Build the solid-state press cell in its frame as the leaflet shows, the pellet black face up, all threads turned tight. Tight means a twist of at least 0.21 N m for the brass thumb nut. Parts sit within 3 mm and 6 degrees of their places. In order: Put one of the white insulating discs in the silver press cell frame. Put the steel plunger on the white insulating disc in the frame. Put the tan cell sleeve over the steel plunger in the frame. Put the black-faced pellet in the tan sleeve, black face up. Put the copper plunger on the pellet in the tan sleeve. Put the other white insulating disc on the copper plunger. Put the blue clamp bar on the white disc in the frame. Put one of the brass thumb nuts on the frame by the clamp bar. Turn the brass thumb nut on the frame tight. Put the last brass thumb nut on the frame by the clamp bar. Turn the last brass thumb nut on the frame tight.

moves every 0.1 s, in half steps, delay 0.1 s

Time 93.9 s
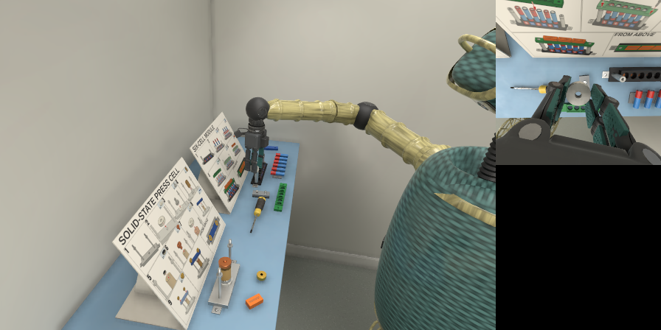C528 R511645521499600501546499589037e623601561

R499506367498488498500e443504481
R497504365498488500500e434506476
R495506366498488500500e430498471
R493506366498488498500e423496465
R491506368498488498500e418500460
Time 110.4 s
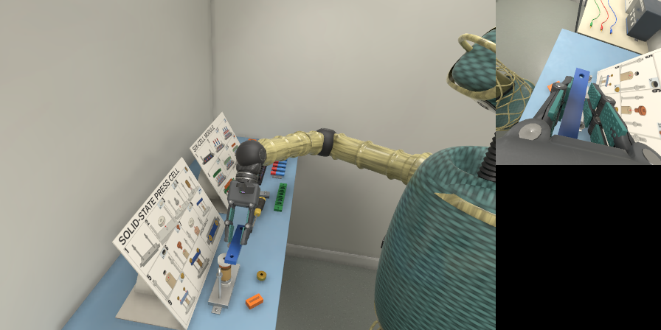C528 R498641412487574435402500520029e581623540

hold
hold
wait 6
R502500500
hold
hold
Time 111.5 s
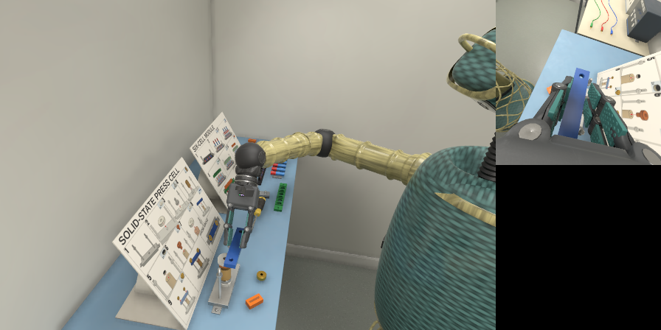C528 R497641411487574434402500520029e580623539

hold
R481500496
R465500492500498500500
R463504491
R473508493
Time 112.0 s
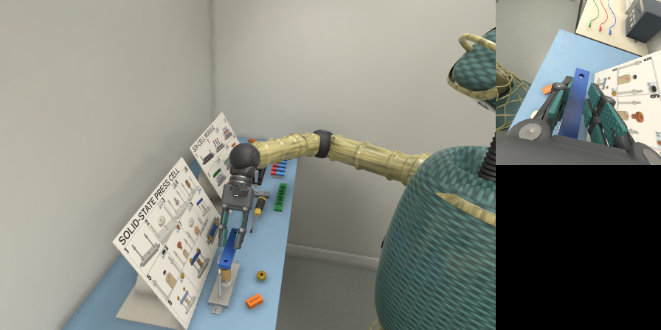C528 R493642410488574434402500519029e577623537

R488508498
R496508501
R500508500
R500510500
R500508500
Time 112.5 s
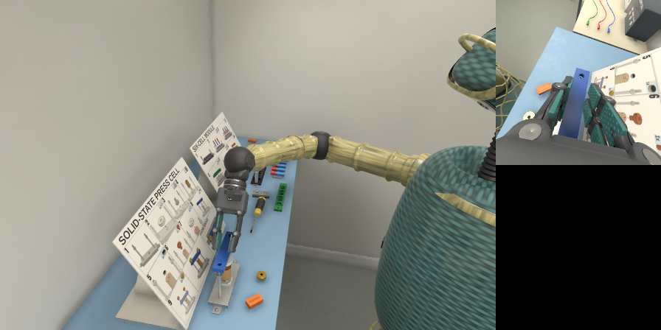C528 R490644409487574434402500519029e575625535

R500508500
hold
R500500500502500500500
hold
hold
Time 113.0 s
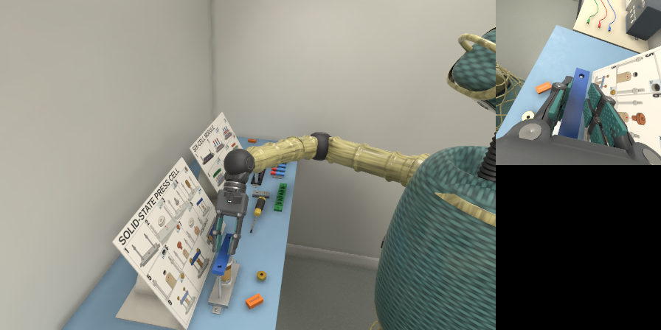C528 R490646409487575435402500519029e575625535

R500510500
R500520500
R500518500
R500512500
hold
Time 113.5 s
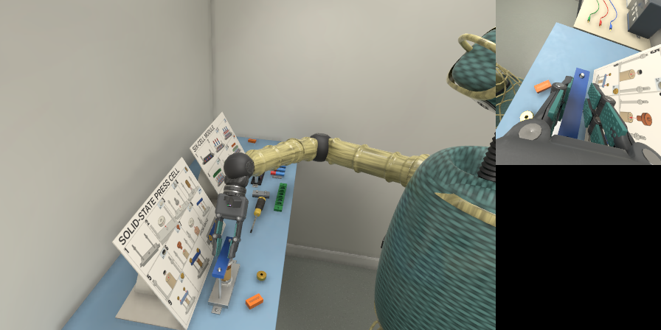C528 R490649409487575435402500519029e576627535

hold
hold
R500500500500500500515
hold
hold
hold
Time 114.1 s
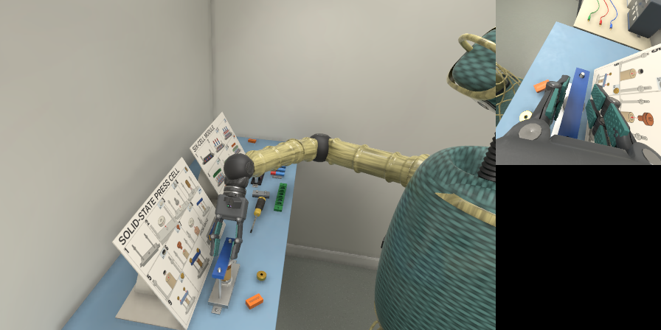C528 R490650409487575435402500519044e576627535

R505492507
R509476521e514498512
R521466525504496499500
R539468521512488498500
R556480513526476499505
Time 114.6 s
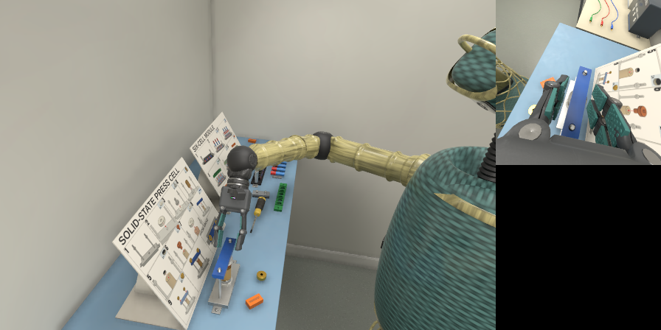C528 R493644414489576436401500517044e578626537

R571498507540462497500
R575520503548454500507
R564544500553450505500
R548564500554448509504
R533574504552450512500e456456457
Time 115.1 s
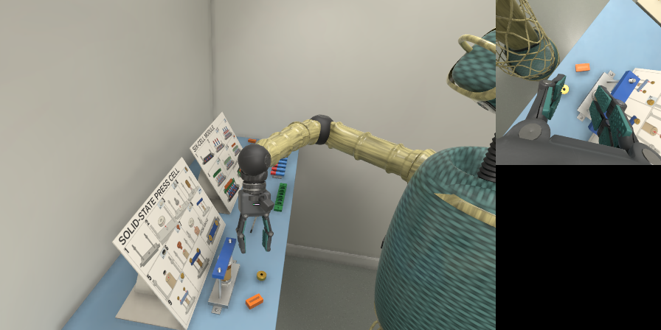C528 R511649415505595470402498478057e573607534

R525572507544460513500e463472460
R519558506530472512500
R515540504517482508500
R510524503
R506512501
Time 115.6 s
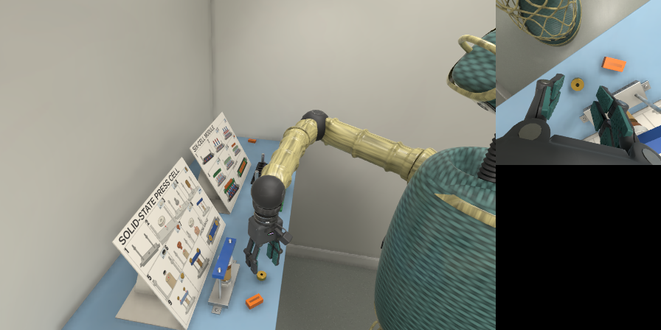C528 R517665417500600500413500451059e566601527

R502504500
hold
hold
R500518500500500500492
R498536502500500500483
R498546502
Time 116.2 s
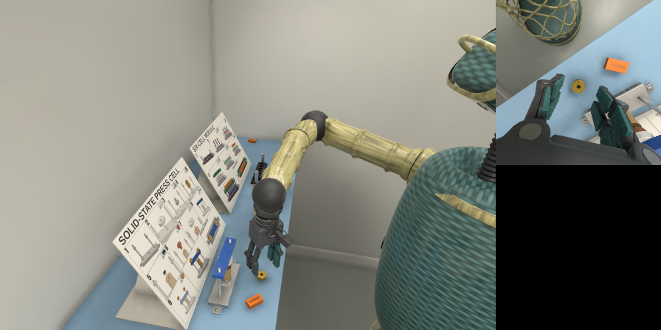C528 R517667417500600500413500451055e566602527

R500546500
R500538498e496528502
R500526500
R500516500
R500510500
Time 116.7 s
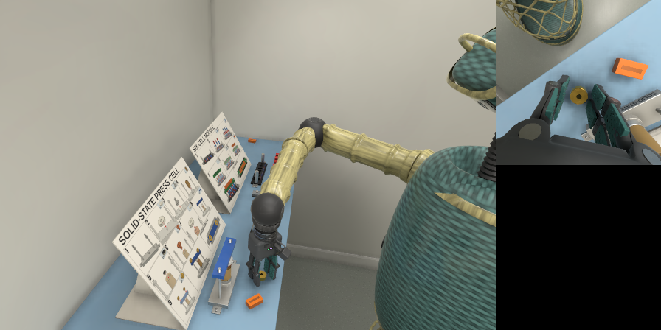C528 R517677417500600500413500451042e565608527

R500508500
R500508500
hold
hold
R498502500
R498498500500500502480
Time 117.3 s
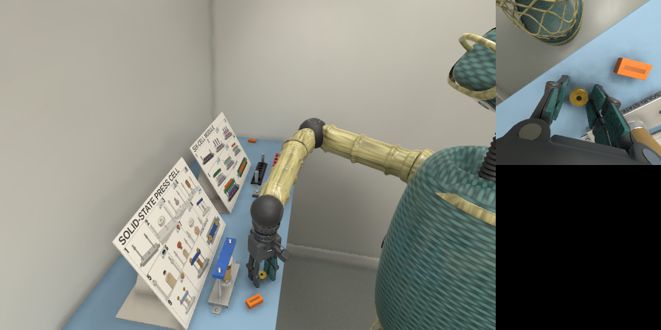C528 R517679417501600500413501451042e565609526

R498496500
hold
hold
R500496498
R498478498500500500493
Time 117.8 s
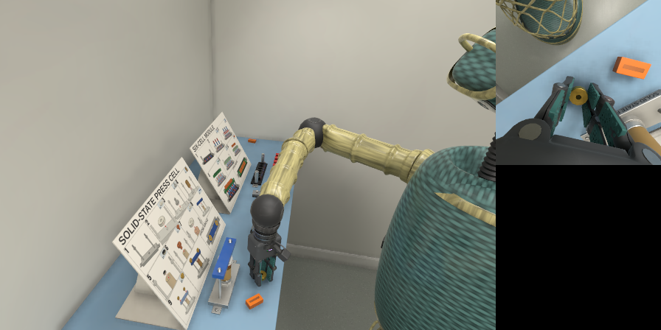C528 R517678417500600500413500451027e565608526

R498456496500498500504
R493446493500490500500e498474496
R489444489500478500500e493476489
R480438484500458498500e488474485
R475432477500442498500
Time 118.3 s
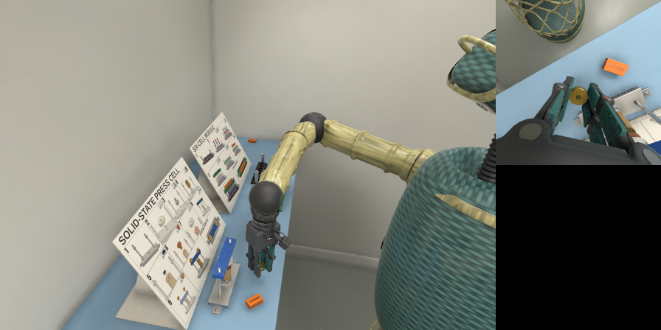C528 R514666416500600500420500440027e564602525

R472432473500434500500
R470438474500430502500
R464446472500428502500e476484467
R460452469500428500500e471490461
R455460465502428500500e468492458
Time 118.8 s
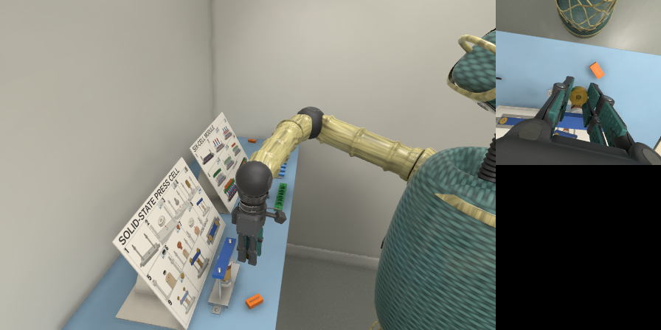C528 R506649408500600499472500404027e559595518

R449466462502428502500e468494456
R443478461500428502500e465504450
R437486462500432502500
R439500463500442502500
R447510466500454502500
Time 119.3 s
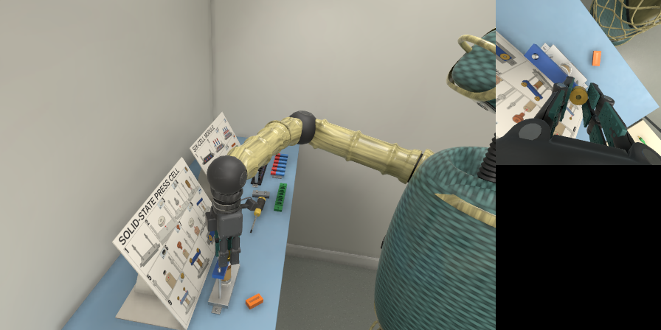C528 R490642398501600500537500407027e549594504

R465512476500472502500
R478510487500488502500
R489506493
R494504497498498500500
hold
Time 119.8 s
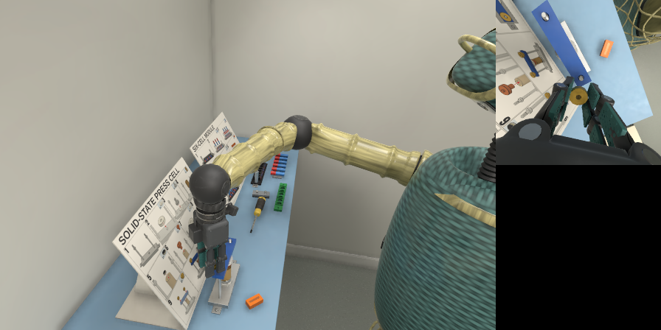C528 R483645394500600500554500416027e544596496

R500500498500500500500
hold
hold
hold
hold
R513500508
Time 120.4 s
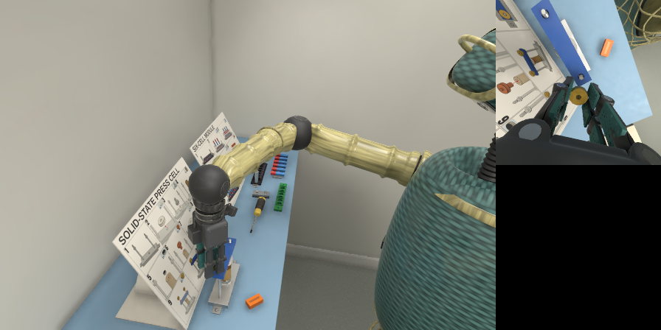C528 R482645393500600500554500416027e544596496

R524502515
R524504517
R518506512
R509508505
R504510499
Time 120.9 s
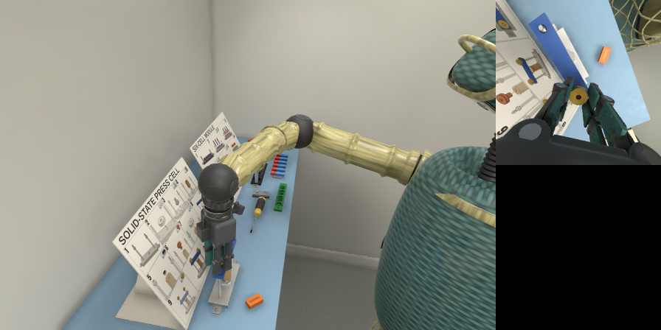C528 R487646396500600500554500416027e547597500

R500510500
R500508500
R500508500
R500508500
hold
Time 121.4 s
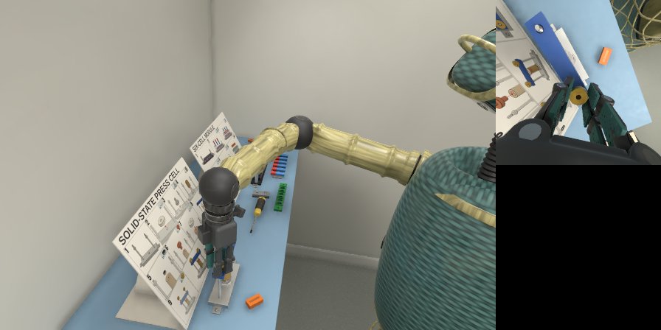C528 R487648397500600500554500416027e547598500

R502504498
hold
hold
R502504500500544500500e500502500
R502502500500586500500
R502502500500600498500
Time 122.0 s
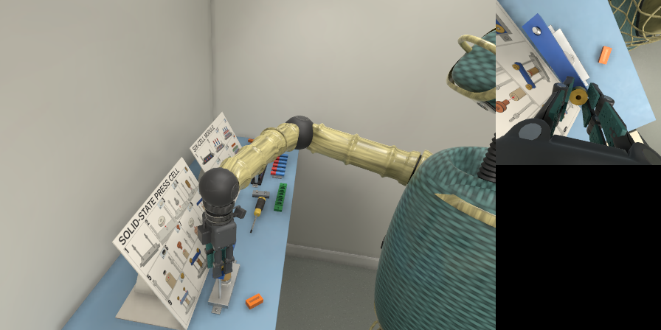C528 R487648397500600500543500409026e547598501

R502502500498602498500e502490502
R502502500498604500500
R502502500500604500500
R502502498500602498500e502490502
R502502498498602498500
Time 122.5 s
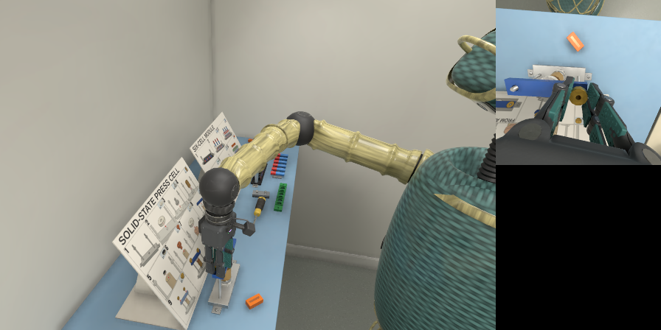C528 R487649397500600500450500413026e547593501

R500502498498602500500
R500502498500602500500e502488500
R500502498500602500500
R500502498500602500500
R500502498500602500500
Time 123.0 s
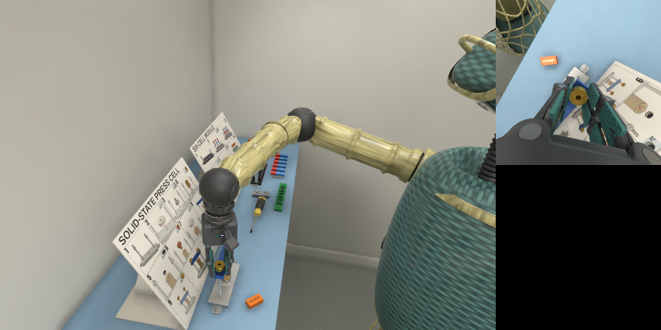C528 R487649397500600500400500491026e548590500

R500502498498594500500
R500502498498568500500
R498502498500544500500
R498502498500534500500e500500500
R498502498500534500500
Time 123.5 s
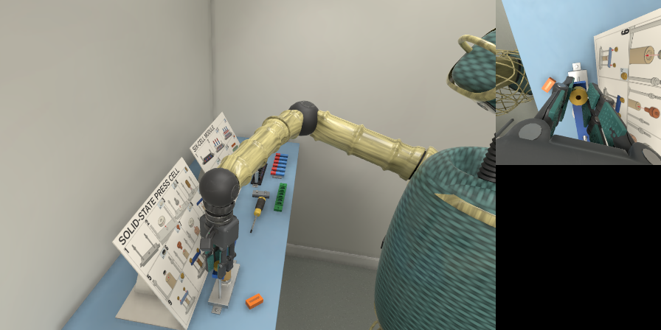C528 R487649397500600500420500560026e549584500

R498502498500534500500
R498502498498534500500
R498502498498534500500
R498502498500534500500
R498502498500534500500
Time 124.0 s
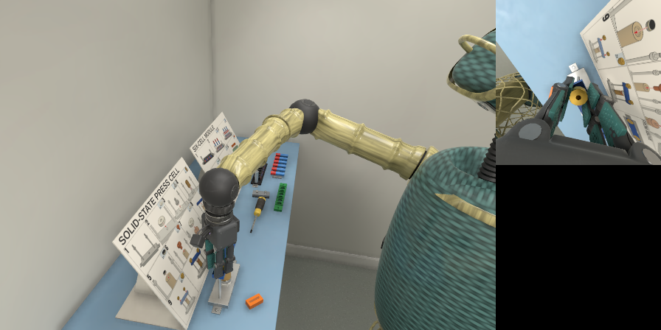C528 R487649397500600500444500583026e549583499

R498502498500532500500
R498502498500532500500
R498502498498534500500
R500500500500486500500
hold
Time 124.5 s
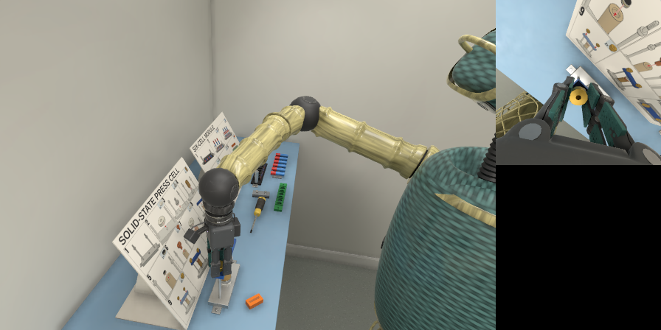C528 R487649397500600500473500596026e549580499

hold
hold
hold
R500500500500542500500
R500502500500586500500e503480496
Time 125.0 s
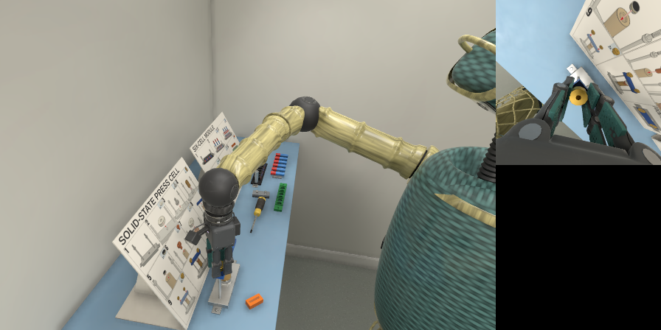C528 R487649397500600500465500594026e549581499

R500502500500600500500
R500502500500600500500
R500502500500602500500
R500502500500602500500e505474495
R500500500500602500500
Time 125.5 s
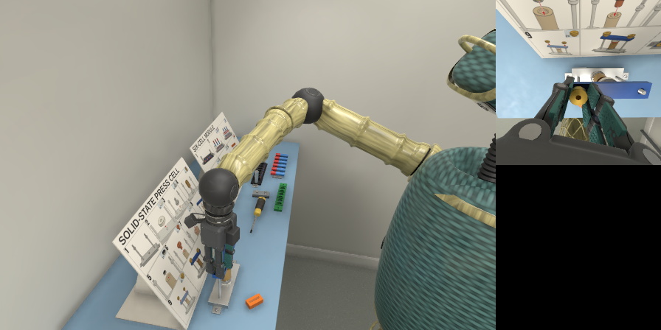C528 R487649397500600500556500583026e550573497

R500498500500604500500
R500498500500606500500
R502496500500604500500
R502496500500574500500
R502496500500532500500
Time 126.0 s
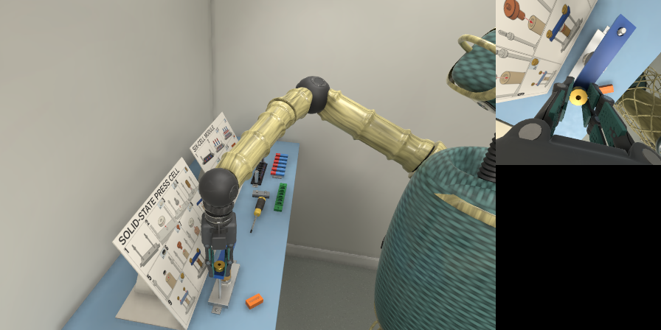C528 R487649397500600500600500502026e553563494

Re500502502
hold
R502496500500498500515
R502498500500496500500
R500500500500492500512
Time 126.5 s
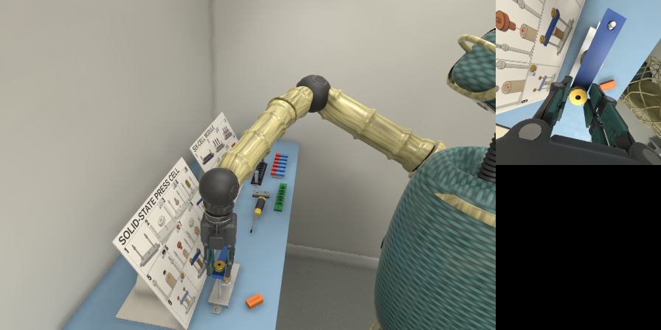C528 R487648397500600500600500495040e553562493

R498502500500462500500
R498500498500422500500
R500498500500400500500
R500498500500394500500
R500498500500394502500e491540511
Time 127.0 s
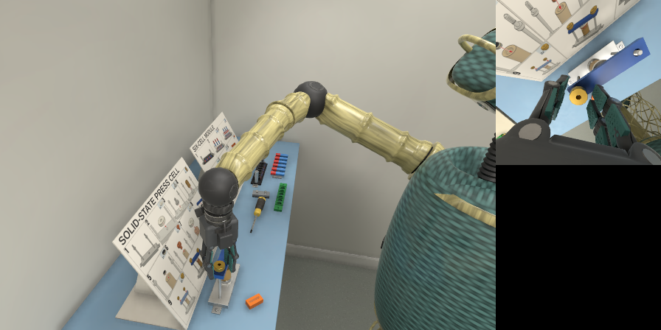C528 R487648397501600500585500553044e552567495

R500498500500398502500
R500498500500400500500
R500496500502400500500
R500496498502398502500e495532509
R502498500500398500500
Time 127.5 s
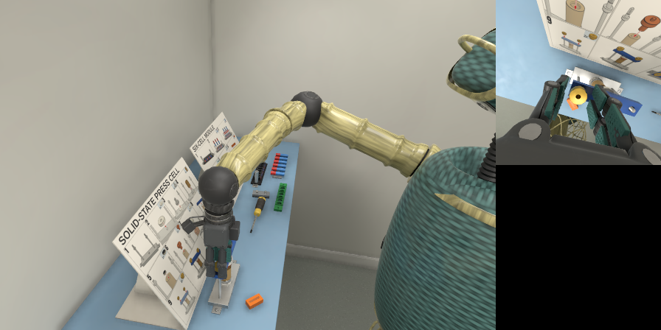C528 R487648397500600500504500600044e550576498

R500500500500400500500
R500500500500400500500
R502500498500398500500
R500500500502398500500
R500500502502400502500e497526504
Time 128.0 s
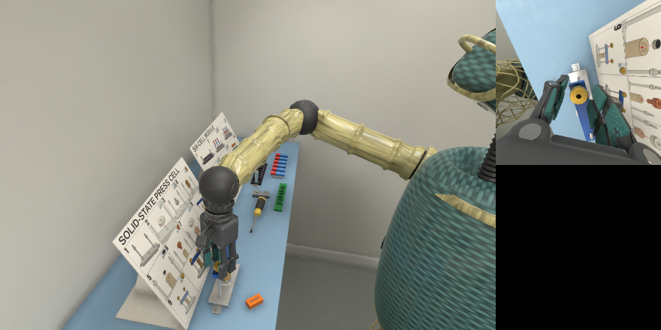C528 R487648397500600500420500560044e549584500

R500500500500400502500
R500500500500400500500
R500500500500400500500
R500500498500398500500
R500500500502400500500e496520499
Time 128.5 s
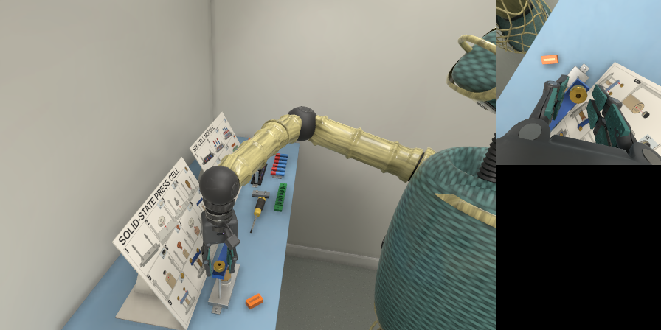C528 R487648397500600500405500469044e548590501

R500500500502400500500
R500500500500400500500
R500500500500400500500
R502500500500398502500e498520502
R500500498500398502500
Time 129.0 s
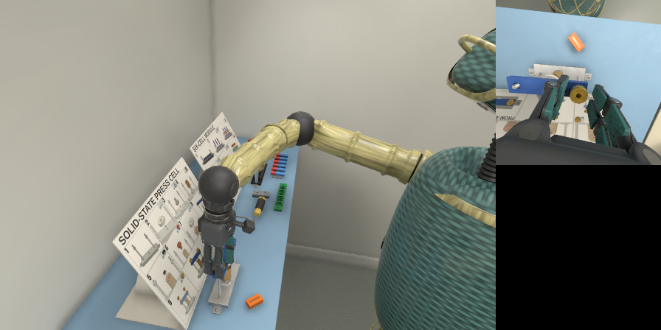C528 R487647397500600500470500405044e547594501

R500500500502400500500
R500500500502400500500
R500500500500414500478e498518500
R500500500500454500500
hold
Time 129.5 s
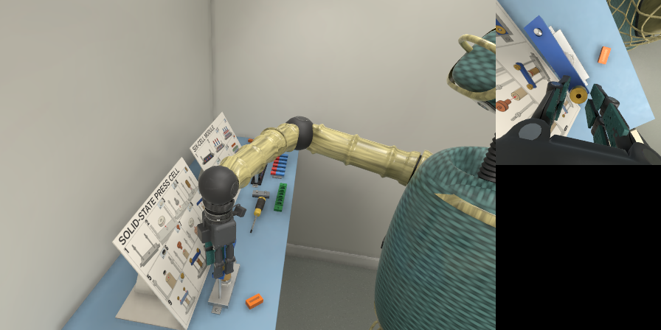C528 R487648397500600500553499415029e547598501

hold
R500500500500516500500
R500500500500556500493
R500500500500588500504
R500500500500600500500
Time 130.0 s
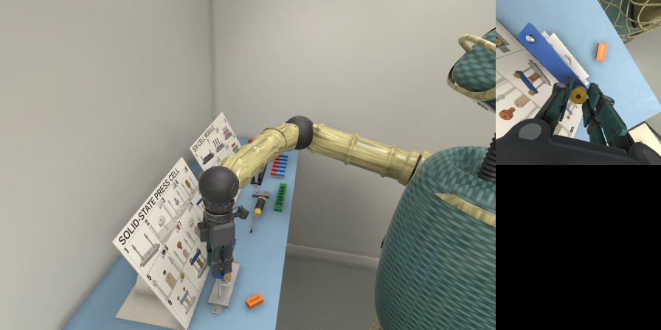C528 R487648397500600500529500404027e547598501

R500500500500600500500e502492502
R500500500500602500500
R500500500500602500500
R500500500500602500500
R500500500498602500500e502486500
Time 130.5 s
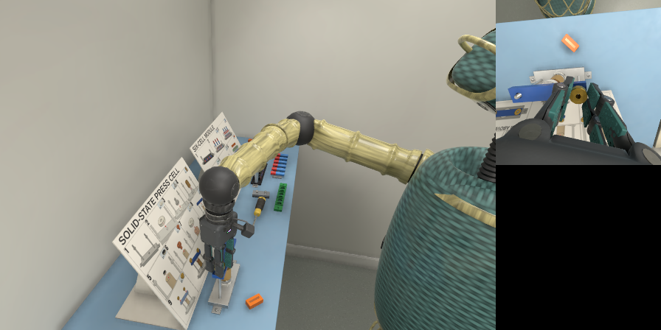C528 R487648397500600500438500421027e547594501

R500500500498600500500
R500500500498600500500
R500500500500602500500e502484498
R500500500500602500500
R500500500500602500500
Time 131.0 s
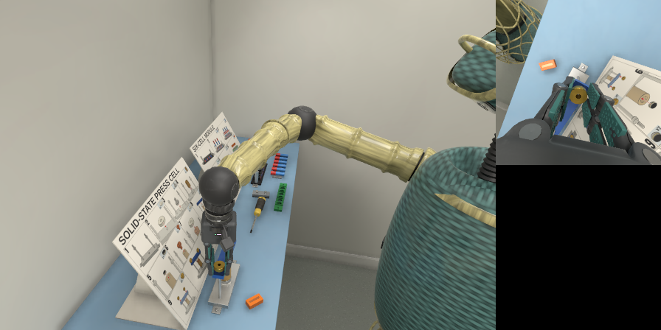C528 R487648397500600500400500506027e548589500

R500500500500602500500
R500500500500600500500e504482499
R500500500498600500500
R500500500498602500500
R500500500500602500500
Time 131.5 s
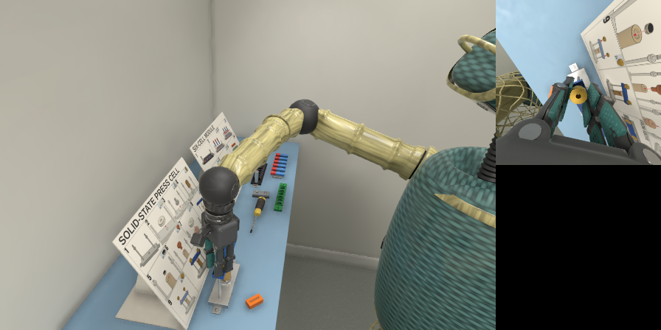C528 R487648397500600500448500585027e549583500

R500500500500602498500
R500500500500600498500e503476494
R500500500500584500500
R500500498500556500500
R500500498500540500500
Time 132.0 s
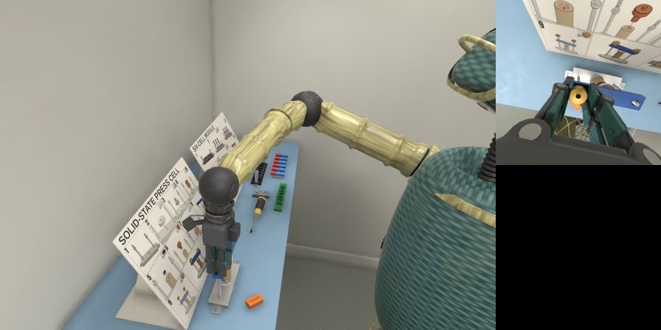C528 R487648397500600500531500595027e550576498

R500500500500534500500
R500500500500534500500
R500500498500534500500
R500500498500536500500e502496500
R500500498498558500500
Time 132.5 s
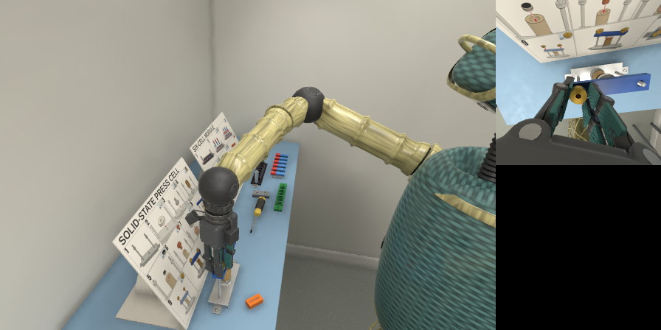C528 R487648397500600501561499579027e551572497

R500500498498586500500
R500500498500602500500
R500500498500606500500
R500500498500584500500e504472487
R500500498500542500500
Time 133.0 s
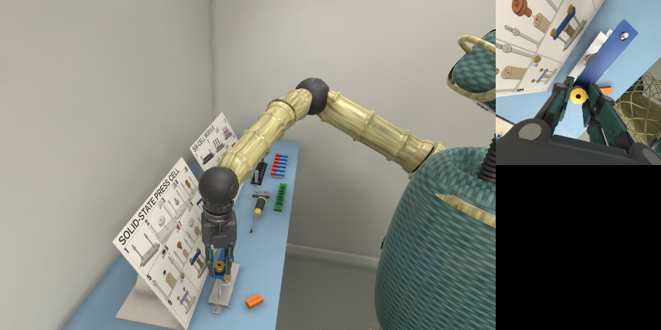C528 R487648397500600500600500508027e552564494

R500500498500512500500
hold
hold
R500500498500496500514
R500500498500484500517
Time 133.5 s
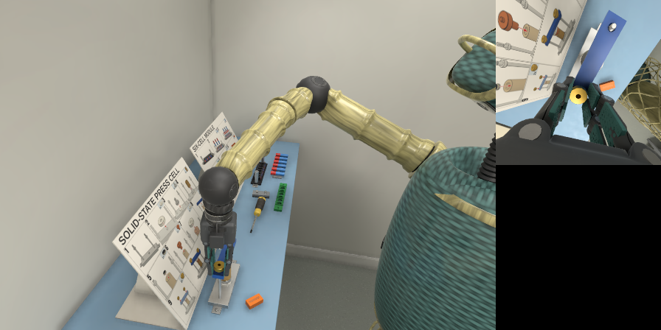C528 R487648397500600500600500497027e553563494

R500500498500448500500
R500500500500414500500
R500500502500398500500
R500500502500394500500
R500500500500394500500e492542513
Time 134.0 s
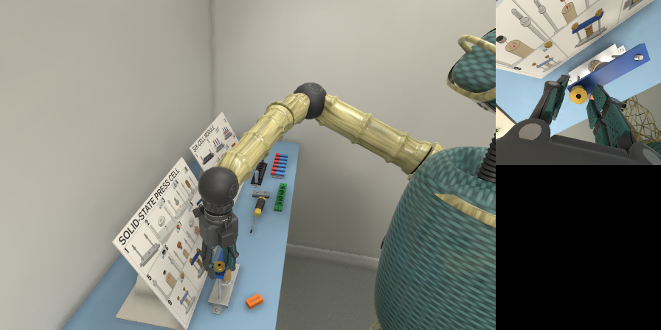C528 R487648397500600500581500559044e551568496

R500498500500398502500
R500500500500400502500
R502500500500400500500
R500500500502398500500e495532507
R498500500500398500500
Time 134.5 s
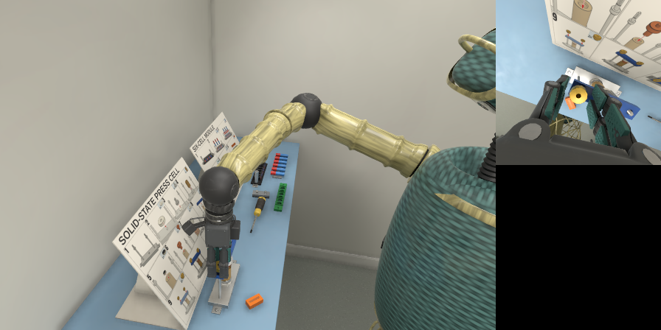C528 R487648397500600500496500600044e550578499

R500502500500400500500
R502500500500400502500
R502500498502400502500
R500500500502400500500e494526501
R500500500500398500500
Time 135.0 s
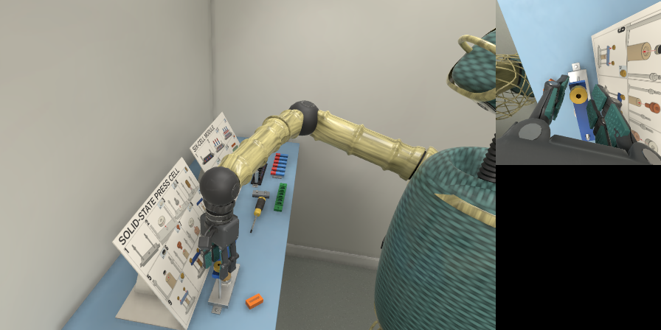C528 R487648397500600500416499554044e549585500

R500500500500398500500
R500498500502400500500
R500500498500400500500e496524501
R500502500500398500500
R500500502500400500500
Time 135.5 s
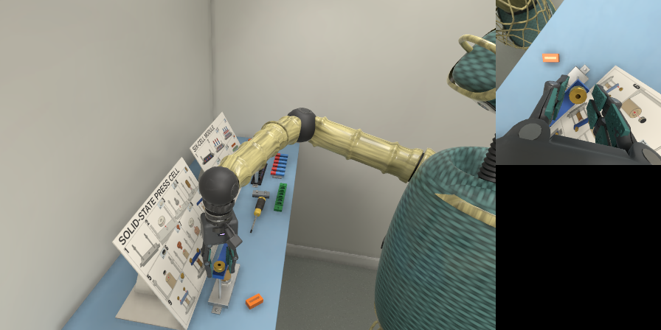C528 R487648397500600500407500462044e548591501

R500498500500400502500
R500500498500398502500e498516500
R500500500502400500500
R500500500502400500500e496518497
R500498500500400500500
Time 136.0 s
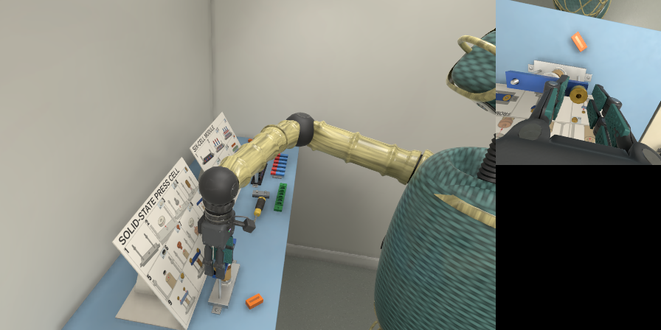C528 R487648397500600500478500403044e547595501

R500500500500398500500
R500502500500400502478
R502502500500426502500
R502500500502466500500
R500498500
